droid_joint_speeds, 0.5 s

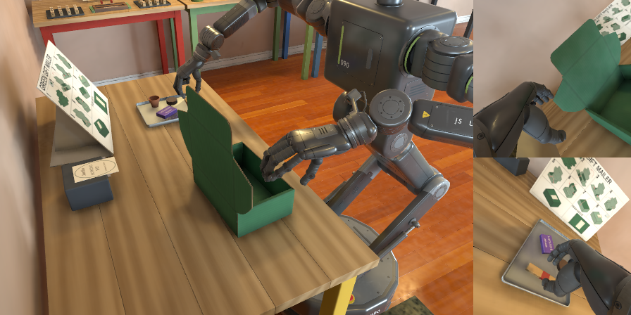R joints 44 96 -67 105 69 -30 29, 397 -514 845, 0 0 -100, 100 -8 0, 36, tips 15 21 124, 24 72 125, 6 72 125, -10 40 66, -21 39 60. L joints 85 82 -83 133 46 -42 51, 451 246 1011, 37 -14 -92, -86 31 -40, 73, tips 15 -3 124, 21 -91 126, 4 -91 125, -13 -91 122, -27 -92 108. Torso joints 279. Base. Camera 783 714 1463, -35 -73 -59, -90 43 -1

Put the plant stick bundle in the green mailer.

[-0.09, -0.13, -0.09, -0.06, -0.33, 0.11, 0.27, 0.70, 0.000, 0.009, 0.000, 0.000, -0.008, 0.000, 0.000, -0.008, 0.000, 0.000, 0.000, 0.000, 0.000, 0.000, 0.000, 0.00, 0.00, 0.00, 0.00, 0.00, 0.00, 0.00, 0.24, 0.000, 0.000, 0.000, 0.000, 0.000, 0.000, 0.000, 0.000, 0.000, 0.000, 0.000, 0.000, 0.000, 0.000, 0.000, 0.000, 0.000, 0.000, 0.000]
